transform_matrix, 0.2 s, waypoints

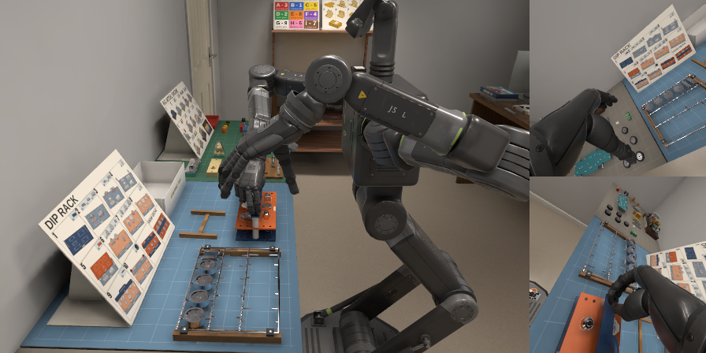R 339 78 111, 0 0 -100, 25 97 0, 9, tips 9 34 125, 28 56 125, 11 61 125, -10 42 62, -21 41 56. L 304 473 370, 0 0 -100, -100 0 0, 96, tips 15 12 123, 21 -106 124, 4 -106 125, -13 -107 122, -28 -104 102. Base. Camera 274 1121 687, 3 -91 -42, -100 -4 0
right matrix: -0.969 0.246 0.003 0.339 0.246 0.969 -0.005 0.078 -0.004 -0.004 -1.000 0.111; gripper: 0.009; thumb: 0.009 0.034 0.125; index: 0.028 0.056 0.125; middle: 0.011 0.061 0.125; ring: -0.010 0.042 0.062; little: -0.021 0.041 0.056
left matrix: 0.001 -1.000 0.004 0.304 -1.000 -0.001 -0.002 0.473 0.002 -0.004 -1.000 0.370; gripper: 0.096; thumb: 0.015 0.012 0.123; index: 0.021 -0.106 0.124; middle: 0.004 -0.106 0.125; ring: -0.013 -0.107 0.122; little: -0.028 -0.104 0.102
base: 0.000 0.000 0.000

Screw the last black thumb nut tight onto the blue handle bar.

right matrix: -0.969 0.247 0.003 0.339 0.247 0.969 -0.006 0.078 -0.005 -0.005 -1.000 0.110; gripper: 0.000; thumb: 0.017 0.043 0.123; index: 0.025 0.052 0.124; middle: 0.008 0.054 0.123; little: -0.021 0.041 0.055
left matrix: 0.001 -1.000 0.003 0.304 -1.000 -0.001 -0.002 0.473 0.002 -0.003 -1.000 0.370
